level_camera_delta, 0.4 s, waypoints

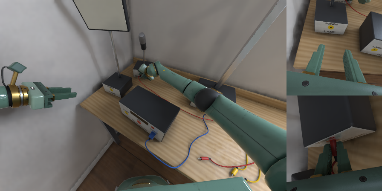R -14 428 596, -41 63 66, 75 64 -15, 11. L -307 294 282, 50 57 65, 79 0 -61, 36. Base. Head -5 48. Camera 479, 0 74 67, 100 0 0

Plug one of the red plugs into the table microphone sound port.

R501501502501501501489 L500502502499499500500 B500500500
